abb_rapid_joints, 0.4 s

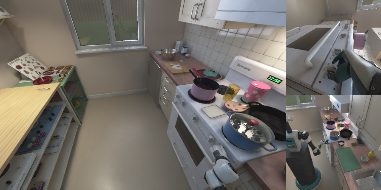R joints -13 23 90 -27 -33 0, 404 -469 842, 19 -72 -67, 97 26 -1, 19, tips 15 23 124, 15 70 126, 6 43 74, -9 40 66, -21 39 60. Torso joints 449. Base. Head 2 38. Camera 76 -2 1564, 79 3 -62, 3 -100 0
MoveAbsJ [-13.0,22.9,89.5,-27.1,-33.0,-0.2], vmax, fine, tool0;
g_MoveTo 19.3;
Set_thumb [15.0,22.6,124.2];
Set_index [15.1,70.3,125.5];
Set_middle [6.4,43.5,74.3];
Set_ring [-9.5,40.0,65.7];
Set_little [-20.9,39.3,59.9];
Set_torso [449.0];
Set_base [0.0,0.0,0.0];
Set_head [2.0,38.0];

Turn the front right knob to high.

MoveAbsJ [-12.8,23.1,88.3,-28.0,-31.8,1.3], vmax, fine, tool0;
g_MoveTo 14.1;
Set_thumb [15.0,27.6,124.2];
Set_index [15.1,64.3,125.5];
Set_middle [6.4,43.4,74.1];
Set_little [-20.6,39.3,60.0];
Set_base [-0.1,-0.1,0.0];
